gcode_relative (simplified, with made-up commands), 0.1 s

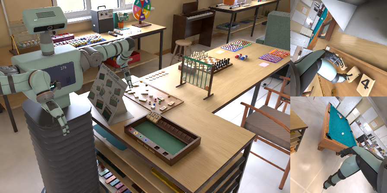R 433 -173 381, 0 0 -100, 100 0 0, 81, tips 13 -10 103, 20 89 104, 5 90 105. L -98 627 83, 1 21 -98, -95 31 6, 36, tips 13 -15 104, 20 -63 105, 5 -64 105. Base. Camera 1229 -469 973, -63 60 -50, 69 73 1

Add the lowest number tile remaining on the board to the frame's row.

T1 G91 G1 X-0.5 Y-0.2 Z0.3
T2 G91 G1 X-14.3 Y1.0 Z-9.7 A-0.8 B-1.0 C4.3 S35.6
